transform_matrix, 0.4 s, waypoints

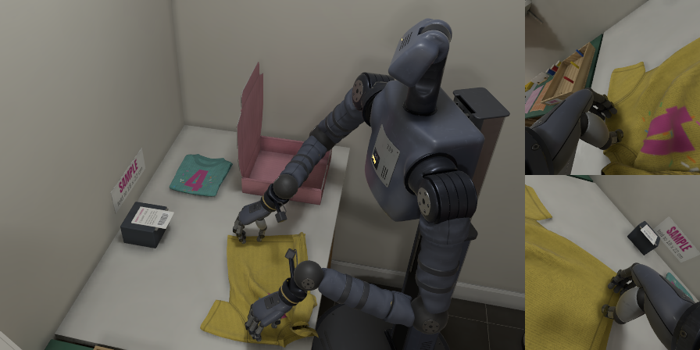R 439 -157 29, -1 1 -100, 99 -16 -1, 32, tips 15 23 125, 21 70 125, 4 70 125, -13 71 122, -28 73 109. L 460 168 30, 0 0 -100, -100 -2 0, 32, tips 15 -23 124, 21 -70 125, 4 -70 125, -13 -71 122, -27 -73 109. Base. Camera 639 1026 1264, -15 -76 -63, -98 19 0
right matrix: 0.161 0.987 -0.007 0.439 0.987 -0.161 0.006 -0.157 0.005 -0.007 -1.000 0.029; gripper: 0.032; thumb: 0.015 0.023 0.125; index: 0.021 0.070 0.125; middle: 0.004 0.070 0.125; ring: -0.013 0.071 0.122; little: -0.028 0.073 0.109
left matrix: 0.022 -1.000 -0.002 0.460 -1.000 -0.022 -0.004 0.168 0.004 0.002 -1.000 0.030; gripper: 0.032; thumb: 0.015 -0.023 0.124; index: 0.021 -0.070 0.125; middle: 0.004 -0.070 0.125; ring: -0.013 -0.071 0.122; little: -0.027 -0.073 0.109
base: 0.000 0.000 0.000

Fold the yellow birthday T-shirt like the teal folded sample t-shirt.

right matrix: 0.162 0.987 -0.004 0.440 0.987 -0.162 0.006 -0.157 0.005 -0.005 -1.000 0.016; middle: 0.005 0.071 0.125; little: -0.027 0.072 0.109
left matrix: 0.022 -1.000 0.000 0.460 -1.000 -0.022 -0.004 0.168 0.004 0.000 -1.000 0.018; index: 0.021 -0.071 0.125; middle: 0.004 -0.071 0.125; little: -0.028 -0.073 0.109
